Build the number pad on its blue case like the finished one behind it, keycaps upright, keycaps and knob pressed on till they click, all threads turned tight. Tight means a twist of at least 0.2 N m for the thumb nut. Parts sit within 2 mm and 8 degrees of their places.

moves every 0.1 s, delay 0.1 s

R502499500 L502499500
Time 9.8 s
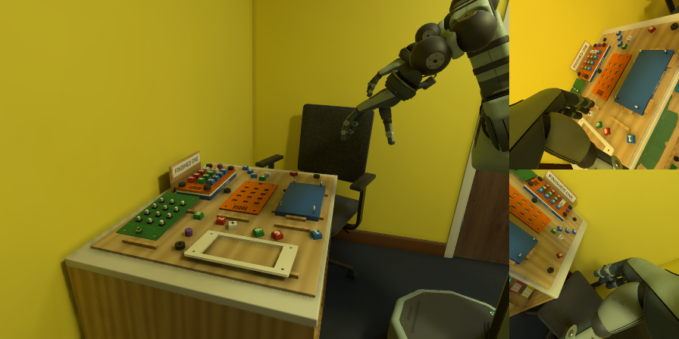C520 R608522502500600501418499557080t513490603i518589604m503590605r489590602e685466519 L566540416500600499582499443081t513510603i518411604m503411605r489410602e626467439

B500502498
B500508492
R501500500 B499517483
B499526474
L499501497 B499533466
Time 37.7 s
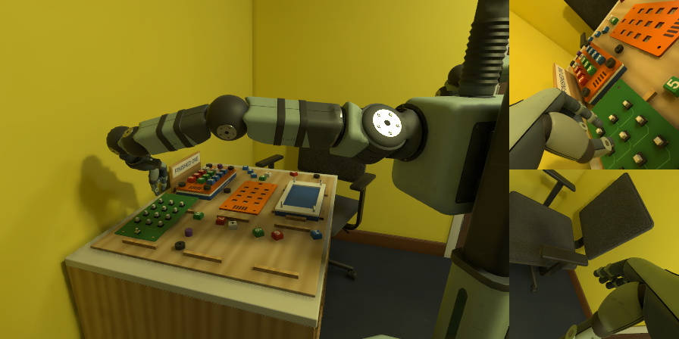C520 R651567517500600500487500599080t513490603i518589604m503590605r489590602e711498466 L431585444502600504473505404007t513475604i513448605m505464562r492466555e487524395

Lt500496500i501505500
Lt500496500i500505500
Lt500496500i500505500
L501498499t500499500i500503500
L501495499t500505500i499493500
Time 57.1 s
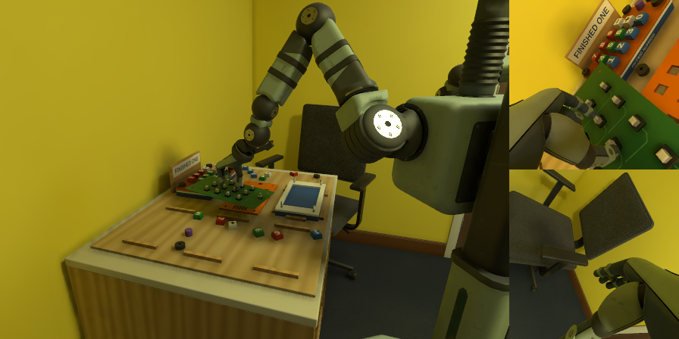C520 R651567517500600500487500599080t513490603i518589604m503590605r489590602e711497466 L483586453498600501590502457026t513486605i513434605m505462553r492464546e539477440

L535501506500465499500e556509517
L535501505500465499500e536502503
L535500506501465499500e516496495
L536500506501465499500e501495494
L537501506500466499500e490496496
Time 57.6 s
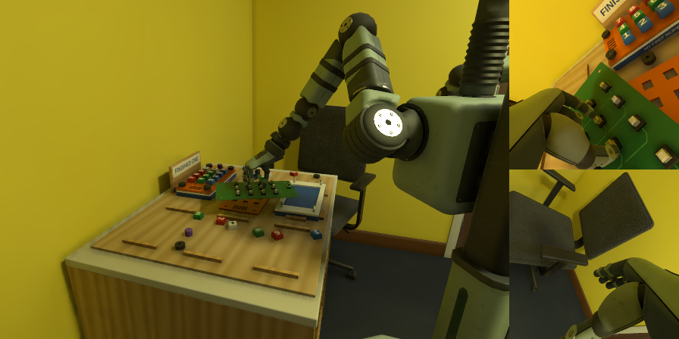C520 R651567517500600500487500599080t513490603i518589604m503590605r489590602e711497466 L502587456498600499598502519026t513486605i513434605m505462553r492464546e564480448

L538501507500466499500e489500500
L541501508500466499500
L544501507500466499500
L547500507500466499500
L549501507500468498500
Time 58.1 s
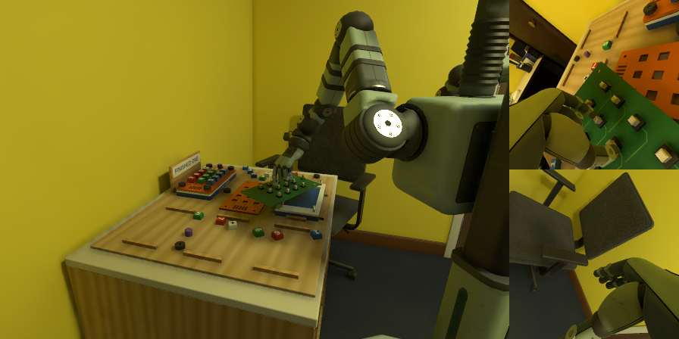C520 R651567517500600500487500599080t513490603i518589604m503590605r489590602e711498466 L524587461499600499568501573026t513486605i513434605m505462553r492464546e561480447

L546501507500473498500
L538501506500480499500
L521500503500489499500
hold
hold
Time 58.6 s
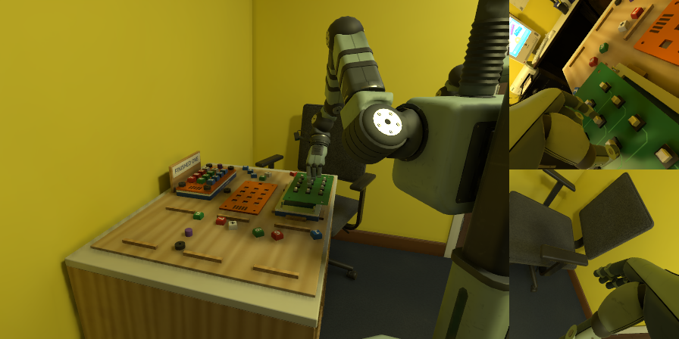C520 R651567518499600500487500599080t513490603i518589604m503590605r489590602e711498466 L545588465500600499531501595026t513486605i513434605m505462553r492464546e556482449

hold
hold
L499500499
L498501499
L497501498
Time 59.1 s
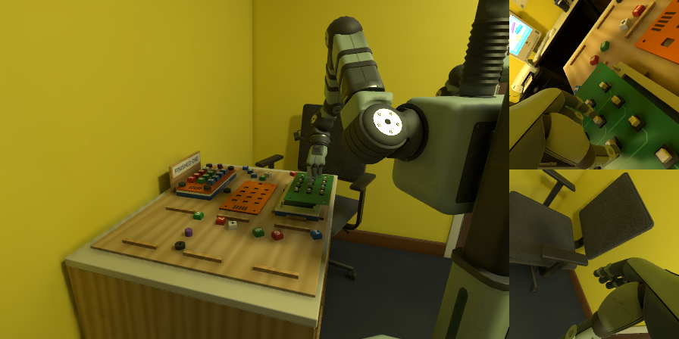C520 R651567517499600500487500599080t513490603i518589604m503590605r489590602e711498466 L545588465501600499531501595026t513486605i513434605m505462553r492464546e555482449

hold
hold
hold
L494500502501500501500
L489501505
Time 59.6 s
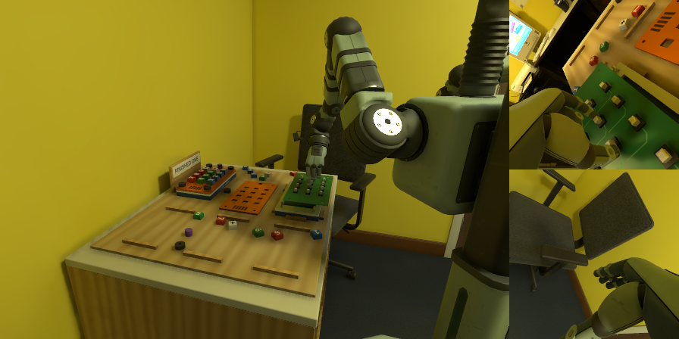C520 R651567517499600500487500599080t513490603i518589604m503590605r489590602e711498466 L544588465501600499531500595026t513486605i513434605m505462553r492464546e555482450

L488503506
L489504505
L493502503
L497500500
hold
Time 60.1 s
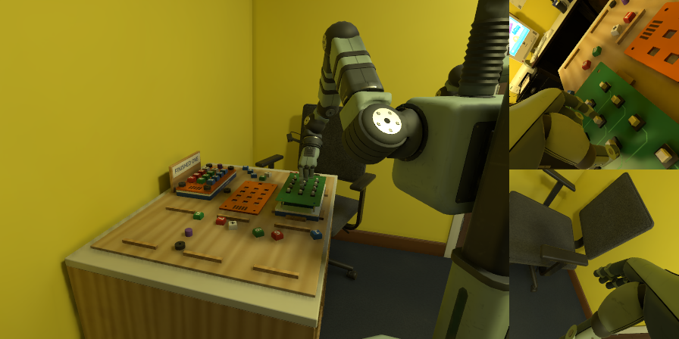C520 R651567518500600500487500599080t513490603i518589604m503590605r489590602e711498466 L539590468500600500531500595026t513486605i513434605m505462553r492464546e555485452

hold
hold
hold
L501499499
hold
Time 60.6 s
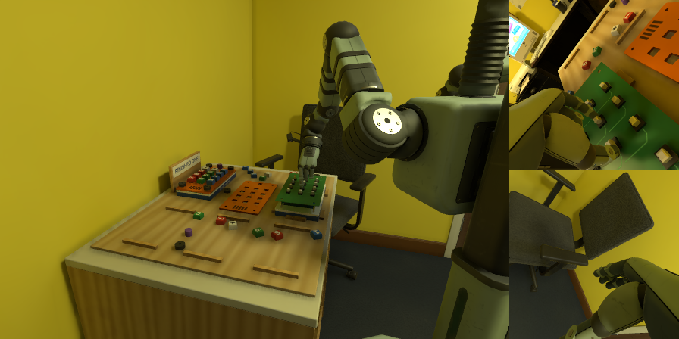C520 R651567517499600500487500599080t513490603i518589604m503590605r489590602e711498466 L539590468500600500531500595026t513486605i513434605m505462553r492464546e555485452

hold
hold
L499500499
L498501498
L498502498
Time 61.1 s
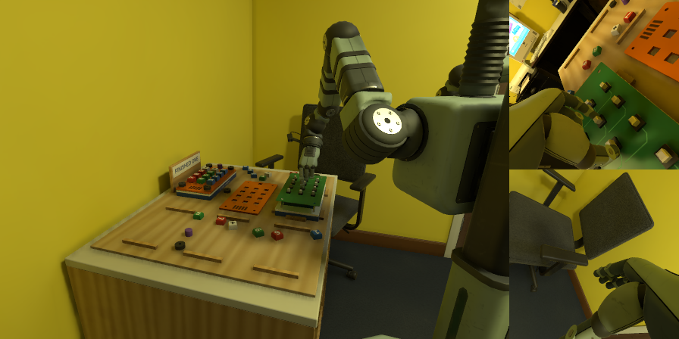C520 R651567517499600500487500599080t513490603i518589604m503590605r489590602e711498466 L539590468500600500531500595026t513486605i513434605m505462553r492464546e555485452

L499502499
L500503499
L500504499
L500505499
L499505499
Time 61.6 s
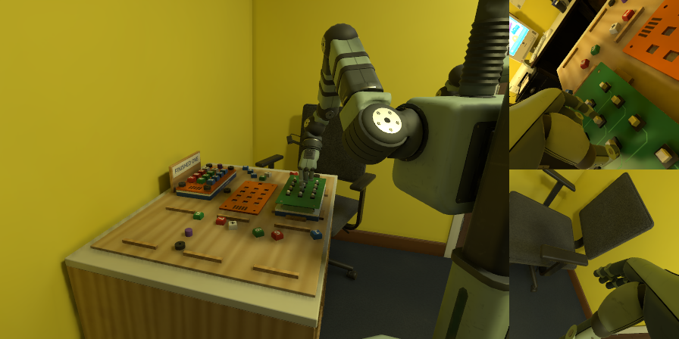C520 R651567517499600500487500599080t513490603i518589604m503590605r489590602e711498466 L539592468500600500531500595026t513486605i513434605m505462553r492464546e554486452

L499504499
L500504499
L500504499
L500505499
L499505499
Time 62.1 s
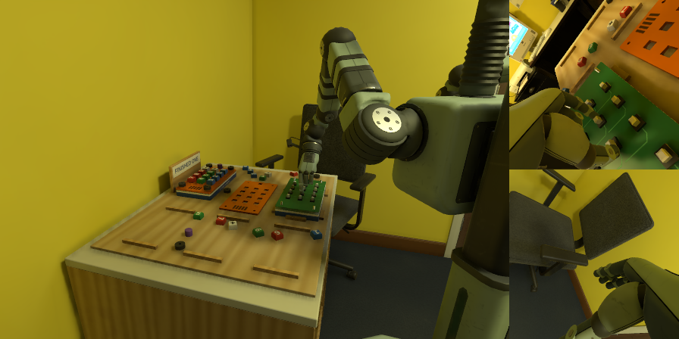C520 R651567517499600500487500599080t513490603i518589604m503590605r489590602e711498466 L539595468500600500531500595026t513486605i513434605m505462553r492464546e554488454

L500499499
hold
L499500499
hold
Lt502486498
hold
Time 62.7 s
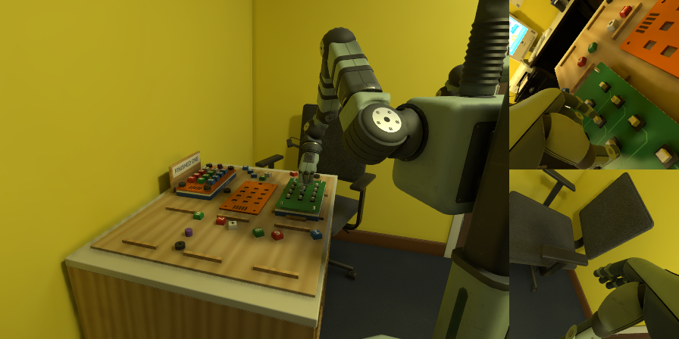C520 R651567517499600500487500599080t513490603i518589604m503590605r489590602e711498466 L539595468500600500531500595026t513486605i513434605m505462553r492464546e554488454

hold
L499500501
L498500501
L499500500
L500501498
L501501496
hold
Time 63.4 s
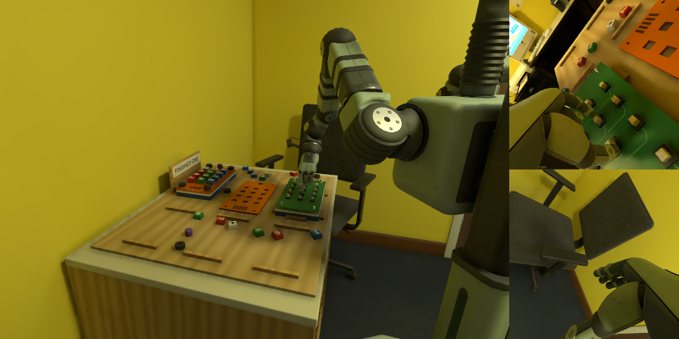C520 R651567517499600500487500599080t513490603i518589604m503590605r489590602e711498466 L539595468500600500531500595025t513486605i513434605m505462553r492464546e554488454

hold
L499499500
L500499501
L501499501
L500500500
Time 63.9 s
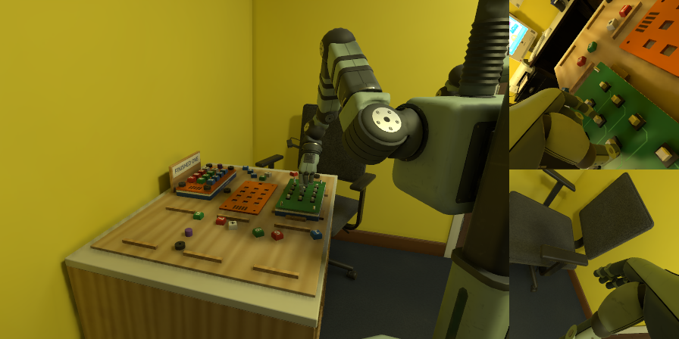C520 R651567517500600500487500599080t513490603i518589604m503590605r489590602e711498466 L539595468500600500531500595025t513486605i513433605m505462553r492464546e554488454

L498500499
L496499498
L497499497
L499499498
L501500499
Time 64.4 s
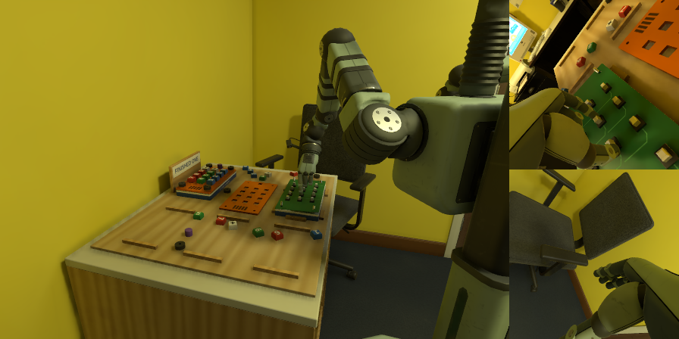C520 R651567517499600500487500599080t513490603i518589604m503590605r489590602e711498466 L539595468500600500531500595025t513486605i513433605m505462553r492464546e553488454

L501501500
L500503500
L500503499
L500503499
hold
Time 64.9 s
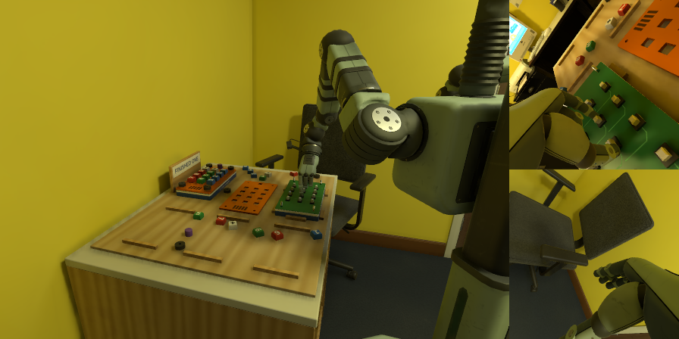C520 R651567517499600500487500599080t513490603i518589604m503590605r489590602e711498466 L539597468500600500531500595025t513486605i513433605m505462553r492464546e553489455

hold
Lt500490498i500510499
L499501499500499500500t500497500i500503500
Lt500501500i500499500
hold
L500501498501501499500t500501500i500499500
Li500499500
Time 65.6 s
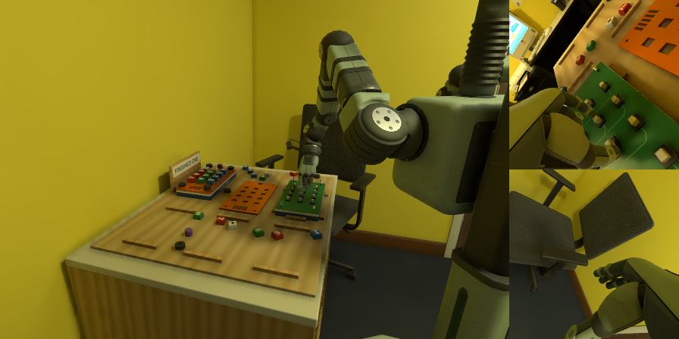C520 R651567517499600500487500599080t513490603i518589604m503590605r489590602e711498466 L539597468499600500530500595028t513487605i513432605m505462553r492464546e553489455

L500500499500500500500t500503500i500497500
Lt500509500i500492500m500501503r500501503
Lt500510500i500490500m500500505r500501504
Lt500506500i500493500m500500505r500501504
Li500499500m500500505r500501505
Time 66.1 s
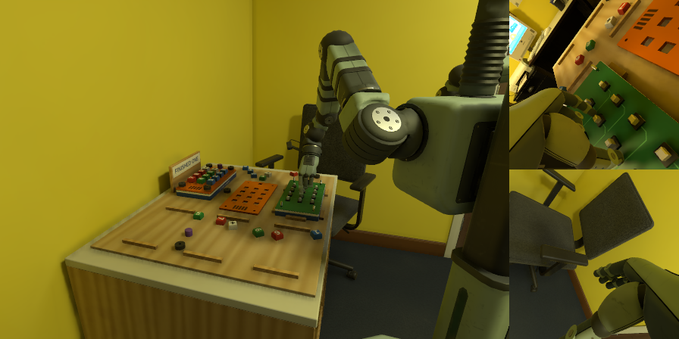C520 R651567517499600500487500599080t513490603i518589604m503590605r489590602e711498466 L539597468500600500530500595039t513495605i513424605m505463555r492465549e553489455

L499496498t500501500i500501500m500501504r500501505
L499492499m500501504
L500488499
L500485499r500500501
L499482499
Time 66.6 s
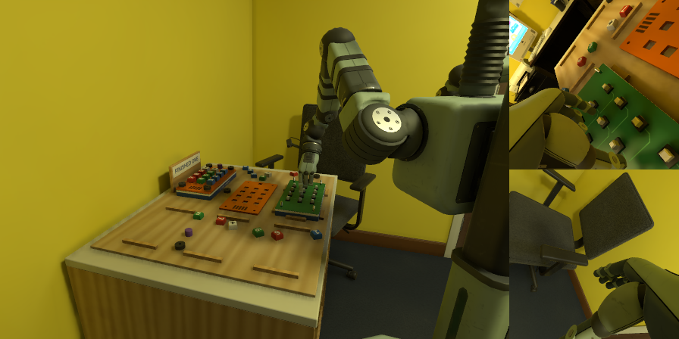C520 R651567517500600500487500599080t513490603i518589604m503590605r489590602e711497466 L539594468500600500530500595042t513498605i513423605m505464562r492466555e553487454

L499480499
L500475498
L500468498
L500464498
L499464499
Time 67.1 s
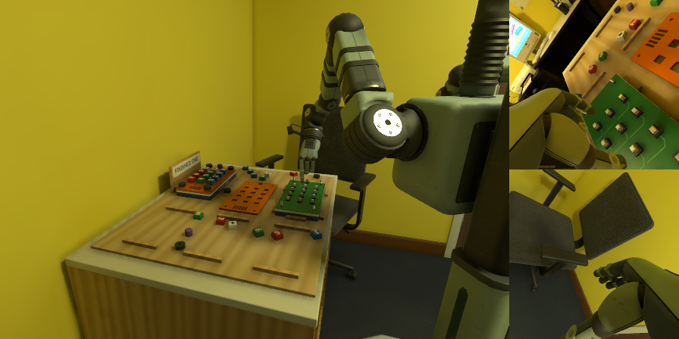C520 R651567517500600500487500599080t513490603i518589604m503590605r489590602e711498466 L539582468500600500530500595042t513498605i513423605m505464562r492466555e556479447

L499475499
L500490499
hold
hold
L499500499
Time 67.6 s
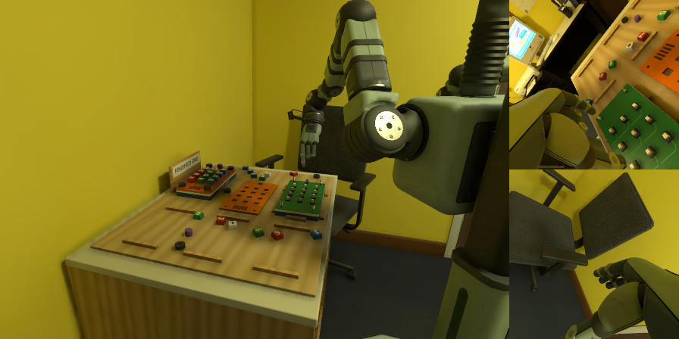C520 R651567517499600500487500599080t513490603i518589604m503590605r489590602e711498466 L539571468500600500530500595042t513498605i513423605m505464562r492466555e559475441

hold
hold
L499500498
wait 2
L499499499
R499496499e499497501 L499496499e502498501
R499489499e499490501 L499490499e502491502
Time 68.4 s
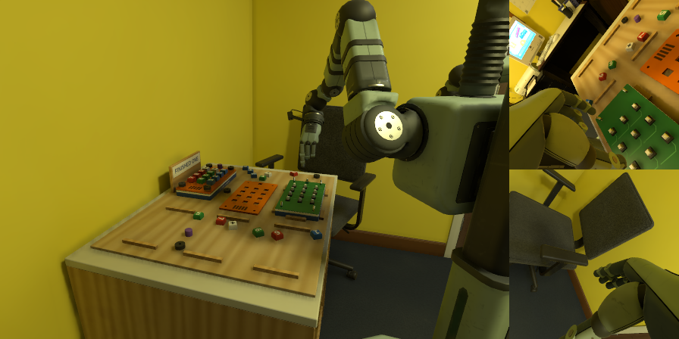C520 R651567517499600500487500599080t513490603i518589604m503590605r489590602e711498466 L539571468500600500530500595042t513498605i513423605m505464562r492466555e559475441

R500481499e499482501 L500482499e501484502
R500476498e500478500 L500476499e501479500
R499472498e499477499 L499472499e503478499
R499476498e499479500 L499477498e502480500
R499479499e499480501 L499480498e500481502
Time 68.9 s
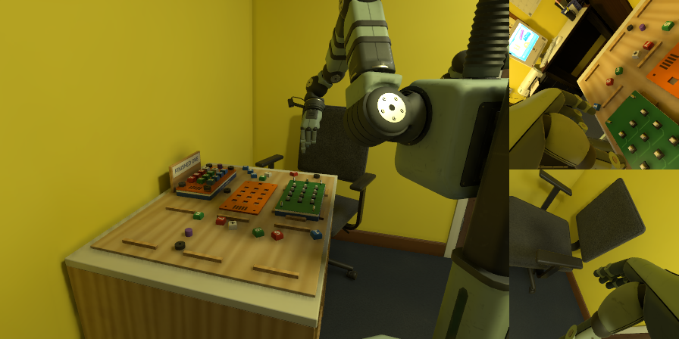C520 R651555517499600500487500599080t513490603i518589604m503590605r489590602e711488465 L539559468500600500530500595042t513498605i513423605m505464562r492466555e560465440

R500480500e499480501 L499481499e500481503
R500481499e499480502 L500482500e499482504
R499487498e499484503 L500488499e498485505
hold
hold
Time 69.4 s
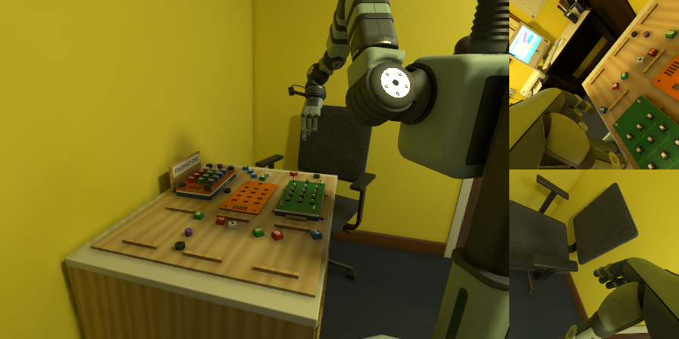C520 R651547517499600500487500599080t513490603i518589604m503590605r489590602e711478466 L539551468500600500530500595042t513498605i513423605m505464562r492466555e560455441

hold
hold
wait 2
R500499499 Lt500503500i500497500
Lt500507500i500493500
Lt500510499i500490499
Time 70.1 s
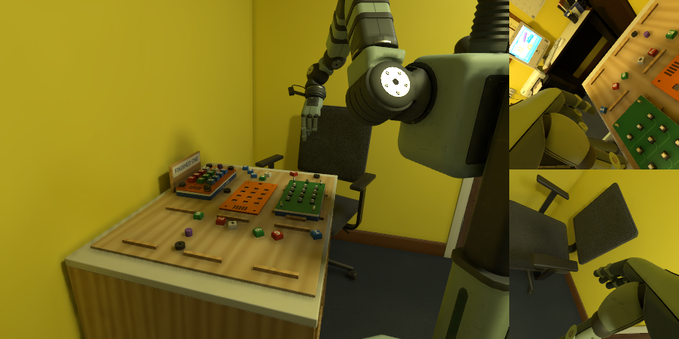C520 R651547517499600500487500599080t513490603i518589604m503590605r489590602e711477466 L539551468500600500530500595045t513500605i513421605m505464562r492466555e560454441

Lt500509498i500492498
hold
Lt500503499
Li500499500
hold
L498501499t500493501i500506501
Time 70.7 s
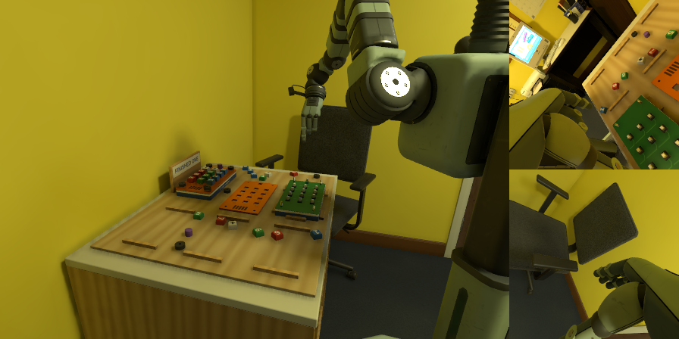C520 R651547517499600500487500599080t513490603i518589604m503590605r489590602e711477466 L539551468500600500530500595060t513510603i513411603m505464562r492466555e560454441

L491508501t500490499i500513496
L482517503t500488494i500514491
L475525505500501499500t500489489i500512487
L471529506t500489488i500509491
L469532506t500490492i500509496
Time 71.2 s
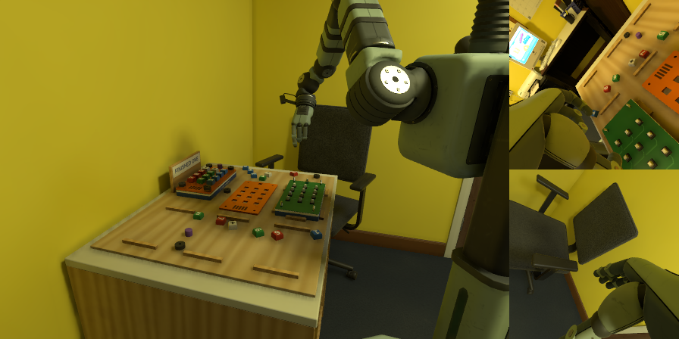C520 R651547517499600500487500599080t513490603i518589604m503590605r489590602e711478466 L531560470501600500531500595035t513495596i513430593m505464562r492466555e556459446

L468532507t500489496i501510499
L467533507500501501500t501490499i501505500
L467533506t501496500i501505500
L467533507
L467533507501501500500i500502500
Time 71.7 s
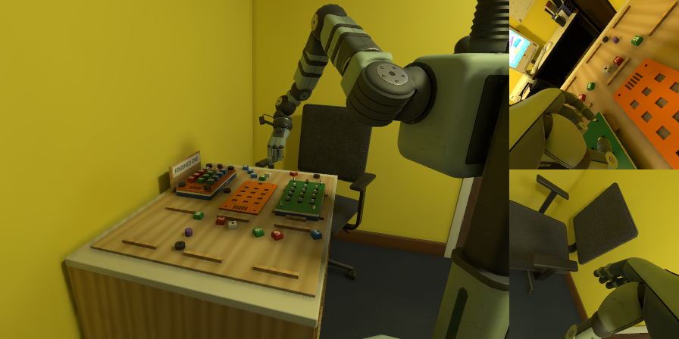C520 R651547517499600500487500599080t513490603i518589604m503590605r489590602e711477466 L514578474500600499531501595017t514482591i514440592m505464562r492466555e548474458

L469532506t500499500
L471529506t500498500
L474525505t500499499i500502499
L480520504t500499500i500499500
L489511502t500499500i500499500
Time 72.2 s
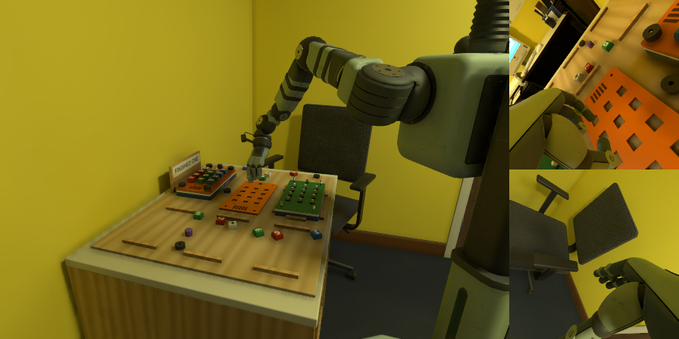C520 R651547517500600500487500599080t513490603i518589604m503590605r489590602e711477466 L498594477501600500532500595015t514481590i514442591m505464562r492466555e539492464

L497503500
hold
hold
L500499499
hold
L500504498
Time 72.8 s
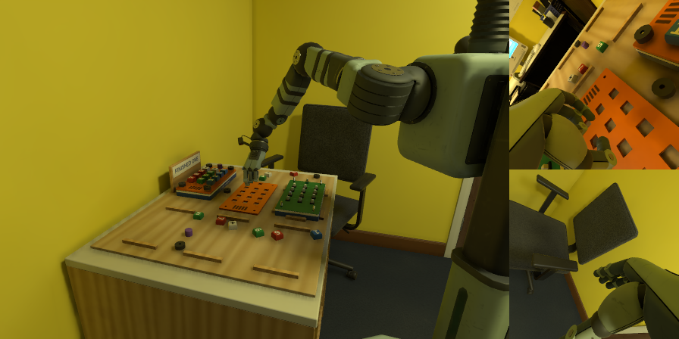C520 R651547517499600500487500599080t513490603i518589604m503590605r489590602e711477466 L496596478501600500532500595015t514480591i514441591m505464562r492466555e538496464

L500512497499501500500
L500518497
L501518498
L501516498500500501500
L500514498
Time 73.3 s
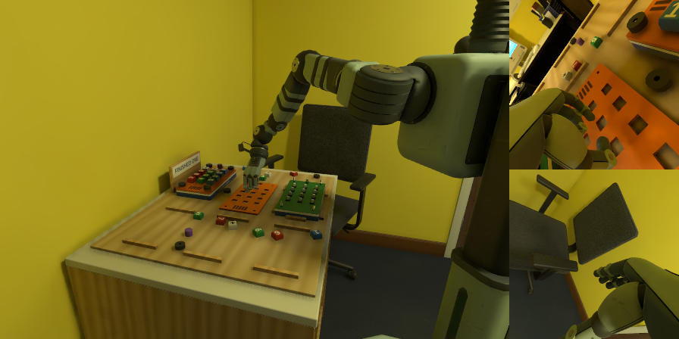C520 R651547517500600500487500599080t513490603i518589604m503590605r489590602e711477466 L496602477501600499533501594015t514480591i514441591m505464562r492466555e537501465

L500510499500500500500
L500504499
hold
hold
Lt500497500i500503500
Lt500495500i500505500
